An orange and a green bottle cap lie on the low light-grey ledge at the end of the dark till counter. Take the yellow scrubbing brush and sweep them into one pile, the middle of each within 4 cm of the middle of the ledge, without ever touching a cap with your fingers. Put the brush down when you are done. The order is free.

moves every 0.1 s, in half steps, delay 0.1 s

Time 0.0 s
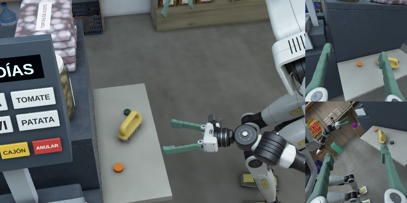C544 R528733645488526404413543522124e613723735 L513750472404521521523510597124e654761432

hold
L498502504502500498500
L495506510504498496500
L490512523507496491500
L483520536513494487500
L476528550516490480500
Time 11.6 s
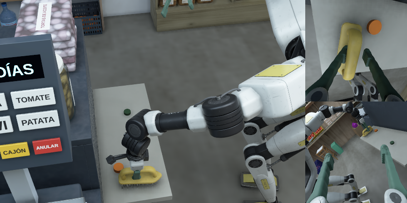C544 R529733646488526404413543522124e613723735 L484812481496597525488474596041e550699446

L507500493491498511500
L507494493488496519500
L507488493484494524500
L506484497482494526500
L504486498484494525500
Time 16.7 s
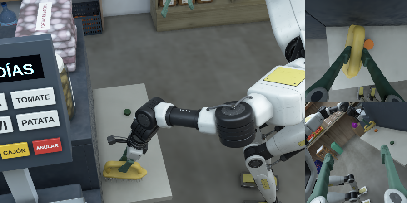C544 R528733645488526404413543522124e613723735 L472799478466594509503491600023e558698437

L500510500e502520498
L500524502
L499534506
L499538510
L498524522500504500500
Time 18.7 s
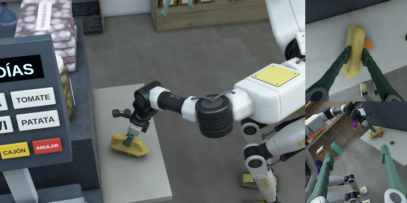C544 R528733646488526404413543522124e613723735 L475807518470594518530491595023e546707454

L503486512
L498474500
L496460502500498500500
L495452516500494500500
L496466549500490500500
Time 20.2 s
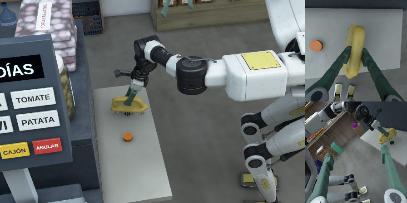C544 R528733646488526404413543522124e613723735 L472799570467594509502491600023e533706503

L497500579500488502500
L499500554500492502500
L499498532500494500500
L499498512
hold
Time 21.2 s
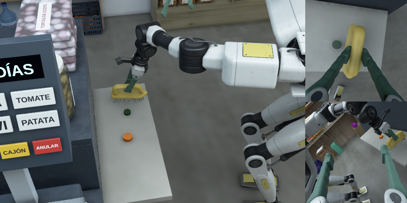C544 R528733646488526404413543522124e613723735 L471800589466594505492491599023e537707527

L501534492500498502500
L501538484
L503526464
L501510444
L502500432
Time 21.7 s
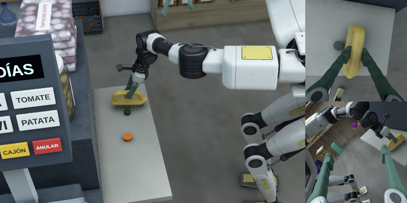C544 R528733646488526404413543522124e613723735 L472807585465593505491492599023e536711523

L502498428
L502498430
L502500430
L502498430
L502498434
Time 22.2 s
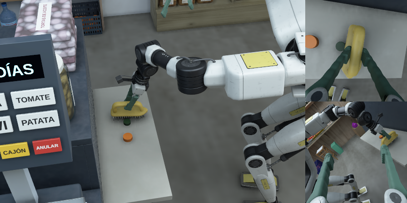C544 R528733646488526404413543522124e613723735 L472807567465593505491491599023e534710503

L502498450e500490458
L501500466
L501498484
hold
L500498500
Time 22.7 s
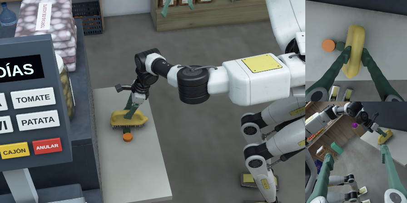C544 R528733646488526404413543522124e613723735 L472807555465594505491491599023e534709492

hold
L500498502
L501496508
L501494516
L502490528
L503490538
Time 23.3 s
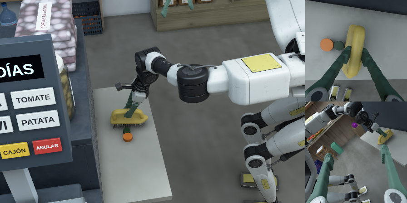C544 R528733646488526404413543522124e613723735 L472807557465594505491491599023e534709493

L506496540
L505504534
L502508524
L501508516
L501506508
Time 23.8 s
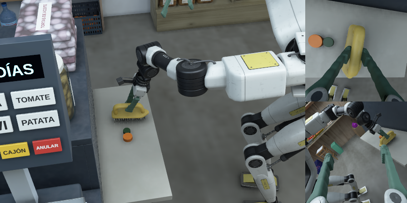C544 R528733646488526404413543522124e613723735 L473807565465594505491492599023e533710501

hold
hold
L502500500500500500519
hold
hold
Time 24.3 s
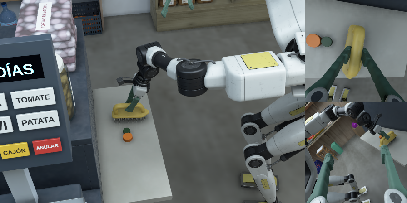C544 R528733646488526404413543522124e613723735 L473808566465594505491491599026e533710502

hold
L500500500500500500521
L502492500
L508480497500500500540
L516460497500500500533
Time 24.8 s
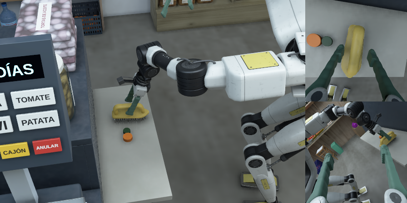C544 R528733646488526404413543522124e613723735 L474806566465594505491491599076e533709501

L522444496500500500539
L532430497
L542424500500500498517e498440482
L544430500e499422494
L542442500e504418496
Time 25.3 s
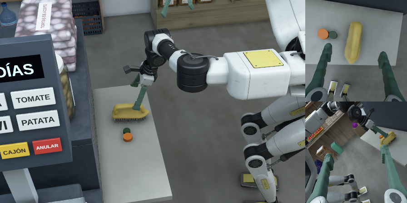C544 R528733645488526404413543522124e613723735 L482790566465593506491491599122e533700496

L530460499e504438502
L518476498e504462500
L510492499
hold
L500502500
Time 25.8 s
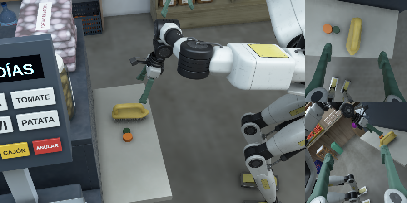C544 R529733645488526404413543522124e613722735 L488782565465594505491491599122e534687496

hold
hold
hold
hold
hold
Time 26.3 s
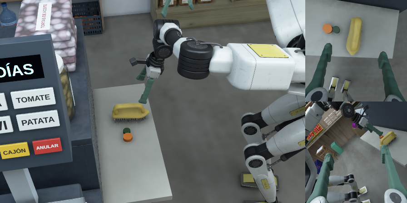C544 R529733646488526404413543522124e613722735 L488782565465594505491491599122e534687496

hold
hold
hold
hold
hold
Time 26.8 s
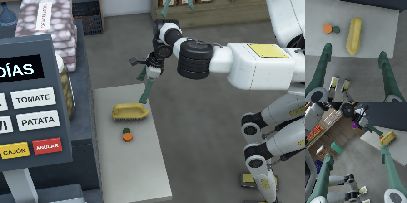C544 R529733646488526404413543522124e613722735 L488782565465594505491491599122e534687496

done
